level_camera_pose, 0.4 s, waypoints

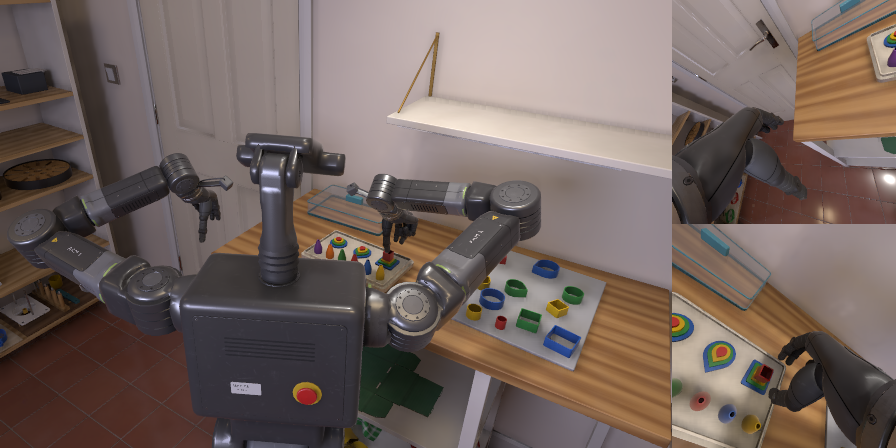R 174 671 1107, 0 100 0, 59 0 81, 46, tips 15 16 124, 24 78 126, 6 77 125, -10 41 63, -22 39 57. L -320 622 1092, 0 100 0, -8 0 -100, 96, tips 15 12 123, 21 -106 124, 4 -106 125, -13 -107 122, -28 -104 102. Base. Camera 758, 1 49 87, 100 -2 0
R544668527500600500559500581046t500500500i500500500m500500500r500500500l500500500 L420655523500600500492500400096t500500500i500500500m500500500r500500500l500500500 B500500500

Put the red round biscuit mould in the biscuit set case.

R569667500500600500545500589047r500500503l501500503
